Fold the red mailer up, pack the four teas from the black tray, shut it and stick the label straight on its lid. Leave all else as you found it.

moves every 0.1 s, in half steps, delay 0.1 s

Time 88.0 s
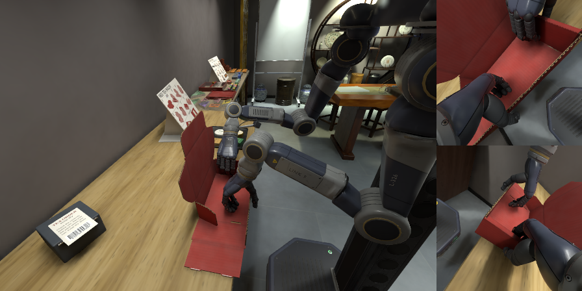C530 R509624413499600500479500402004t515539622i520558624m504559623r488560620l473559609e585587443 L517624366532594486586465462051t515486624i521420625m504420626r488420622l472419609e585592325

Rr500498500 Lt500498500m500501500
R499506496500498498500t503528487i499483493l500497499 Li501480499
R499502496
R499498496t503528486r500498499 L501514498i501481499
R499494496 L503510497
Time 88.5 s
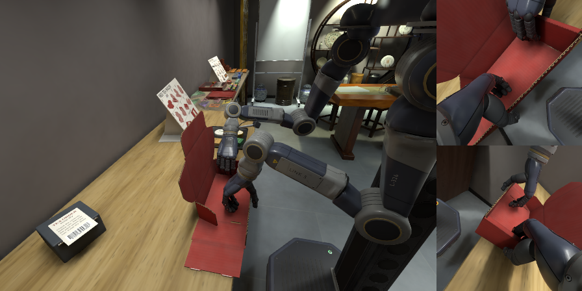C530 R509624413500600500480500402004t515539623i521557624m504558623r487559621l472558609e585587444 L517623366532594486586465462050t515486624i521420625m504421626r487420622l472419609e585592325

R501494496 L505508497
R505494495 L509508496
R513494493 L513508495
R517494492 L517508494i501484500
R517496492 L519510495t500501500i501486500
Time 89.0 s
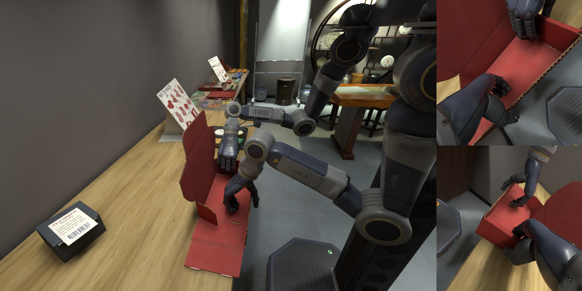C530 R510623412500600500480500402004t515539623i520557624m504558623r487558620l472557609e585587443 L518623365532594486585465462051t515485624i521416625m504421626r488420622l472419609e585592324

R514496490 L517512496i501488500
L516514496t500497500i500497500m500501500
R506496490 Lt500490499i500505500m500503499
Lt501482497i501511499m500505499
Lt501483497i501512499
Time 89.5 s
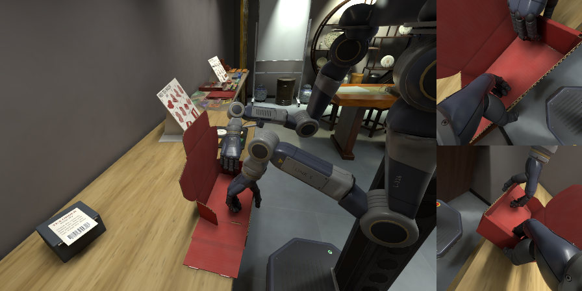C530 R513623412500600500480500402003t515539623i520557624m504558623r487558620l472556609e588588442 L520623365532594486586465462041t515476623i520418625m504424625r487420622l472419609e588592323

Lt501492499i501506500r500504500l500504500
Li500503500m500505500r500509500l500509500
Lt500501501r500509500
L506504499500500498500t499502501i500500501r500506500l500506500
R501498498500498500500 L508504498500498498500t499502501r500504500
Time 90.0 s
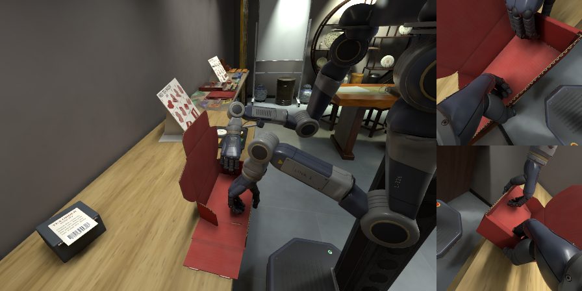C530 R513623411500600500480500402003t515539623i520558624m504558623r487558620l472556609e588588442 L521624365533593485585464462027t516470623i521426625m504430625r488429622l472427609e588592323

R501498498500496500500 L510504500500496498500t500502501l500503500
R501498498500494500500t503527487i500482492m500494498r501498500 L513504501497496497500m500501501r500502500
L513504501497496497500l500502500
R502498500500496500500t502525488i499483492m500495498 L510504500m500502500r500502500
Rt500513495i498492497m500498499r499500500 L506504501500498498500i501499500l500502500
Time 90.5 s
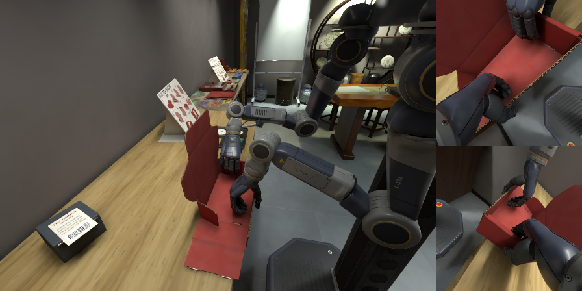C530 R512623411500600500483500401003t517539623i523558625m504557624r488557620l473556609e587588443 L522624365534593486587464466029t515473624i520427625m504431625r488433622l473431609e588591322

Rt499500500i499500500m500500499 L500506502
R502486500t499499500i499501500m500502500r500502500l500502500
R504468499500502500500t499498500i500502500m500503500r500504500l500503500 L502506500
R506450499500506500500t500498499i500503499m500504500r500505500l500505500
R506436499500508500500t500496500i500503500r500504500l500506500
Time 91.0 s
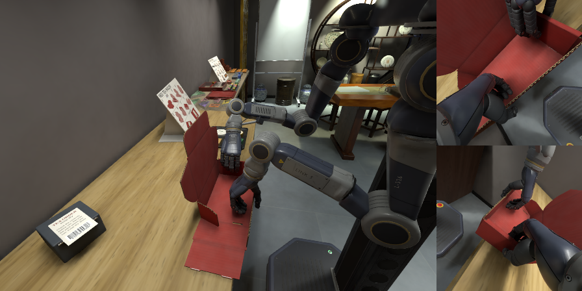C530 R513618411500600500483500402010t516536623i521560625m504560624r488560620l473558609e587588443 L522624365534593487587463467028t515473624i521429625m504432625r488434622l473432609e588591322

R506438499500506500500t500490501i500508501m500508501r500508501l499512501 L504504499
R508452500500504500500m500506501l500510501
R515472509t500493501m500505501r500505501l500507500
R521486520
R520500522m500501501r500501500
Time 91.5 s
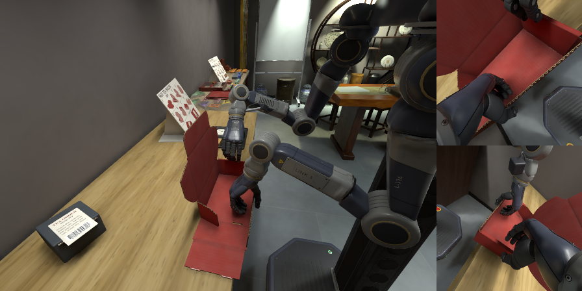C530 R515606412500600500479500402028t515525624i521568626m504568625r488569621l473571609e585587444 L522624365534593487587463467028t516473624i521429625m504432625r488434622l473432609e588591322

R514508515r500501500
R508514506
R502518501
R502520500
R502526501i499502500
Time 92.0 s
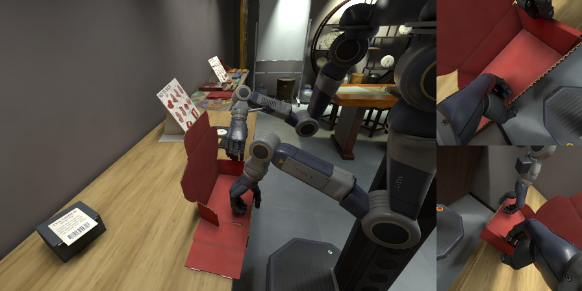C530 R518608415499600499479499402028t515525624i521567625m504569625r488570621l472572609e589588443 L522624365534593487587464467028t516473624i521429625m504432625r488434622l473432609e588591322

R500530502m500501500
Rm500502501 Lt499500500
Ri500505502 Lt499504500i500494500m500497500r500497500l500496501
Rm501504502 Lt500512500m500489500r500486500l500486500
Ri500506503 Lt500506500i500498501m500494500r500492500l500492500
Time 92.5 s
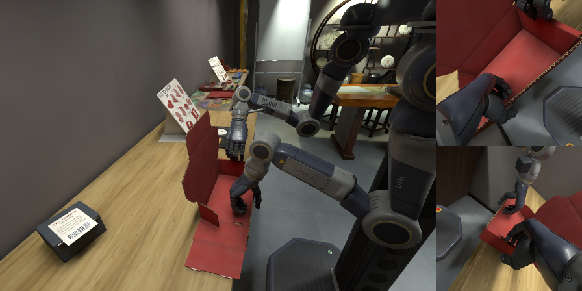C530 R518608414499600497479497402027t515525624i521566624m504567624r488570621l472572609e589588443 L522624365534593487587464467031t515475624i521428624m504430625r488432622l473429610e588591322

Ri499506503m501504502 Lt500508500i500492501m500493500r500491500l500492499
Ri499507503m500504502 Li500491501m500494500r500496500
Rm500504502 Li500490501m500493501l500497500
Ri500507502 Lt501500500m500495501r500501500l500500501
Ri500507502 L498490500t500508500i501481501m500486501r500493500l500493500
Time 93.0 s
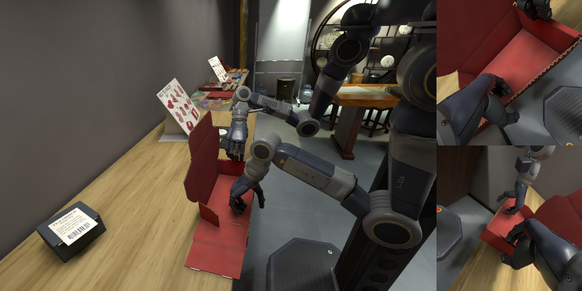C530 R518608415499600497479497402029t515525624i521567625m504569625r488570621l472572609e589588443 L522624365534593487587464467046t515485624i521426625m504423624r487421622l473419609e588591322

Ri500508502 L498468500t500516500i501471499m500475500r500484500l500487498
L498440500t500520500i501463493m500474499r500478500l500482494
L498418500t500519499i500485498m500484500r500484500l500486494
Ri500509502m499503501 L491416490500502502500t500512498i499500501m500494500r500491499
L483430471501502506500i499506503r500494499l499494497
